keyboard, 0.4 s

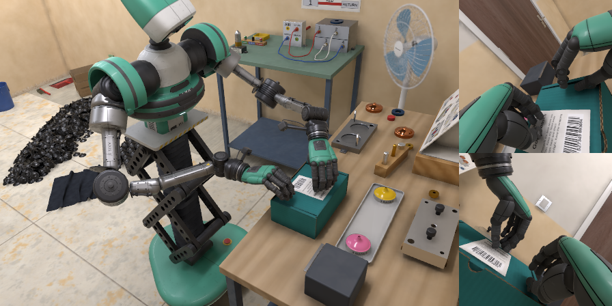R 109 699 799, 64 65 -41, 55 -76 -35, 11, tips 15 36 123, 20 62 126, 4 61 125, -12 62 122, -28 64 110. L 200 698 826, 0 95 -32, 3 32 95, 6, tips 8 -35 124, 21 -57 126, 4 -56 125, -13 -57 122, -28 -59 109. Base. Camera 1651, -5 56 83, 100 9 0

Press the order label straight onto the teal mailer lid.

R> z15 thumb 1 -3 1 L> a27 f1 w20 z7 thumb 6 -1 0
